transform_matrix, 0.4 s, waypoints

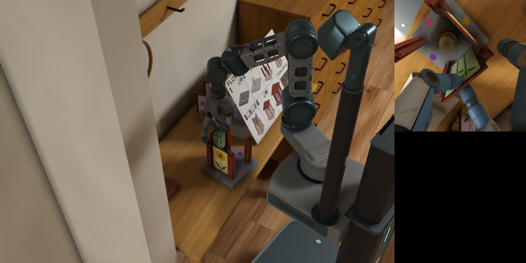R 427 107 985, 0 0 -100, 100 0 0, 0, tips 0 -9 157, 79 0 157, 0 9 157, -79 0 157. Base. Camera -423 1075 2224, 51 -51 -70, -74 -67 -6
matrix: -0.004 1.000 -0.003 0.427 1.000 0.004 -0.004 0.107 -0.004 -0.003 -1.000 0.985; gripper: 0.000; thumb: 0.000 -0.009 0.157; index: 0.079 0.000 0.157; middle: 0.000 0.009 0.157; ring: -0.079 0.000 0.157
base: 0.000 0.000 0.000

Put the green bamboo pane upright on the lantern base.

matrix: -0.004 1.000 -0.001 0.427 1.000 0.004 -0.002 0.108 -0.002 -0.001 -1.000 0.951; thumb: 0.000 0.001 0.151; middle: 0.000 -0.005 0.150; ring: -0.080 0.000 0.157
